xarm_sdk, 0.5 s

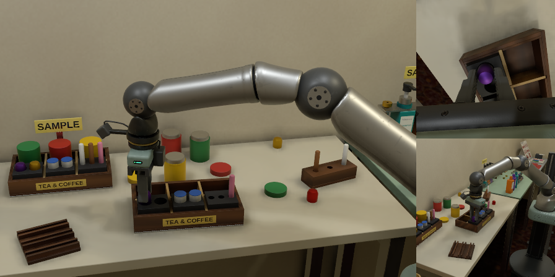R 623 -347 901, 0 0 -100, -33 -94 0, 26. Camera 745 754 1573, -21 -87 -44, -97 23 2
arm.set_servo_cartesian([622.7, -346.5, 900.9, -180.0, -0.1, -19.3])
arm.set_gripper_position(203)

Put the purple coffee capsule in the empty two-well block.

arm.set_servo_cartesian([622.8, -346.7, 890.1, -180.0, -0.1, -19.3])
arm.set_gripper_position(185)
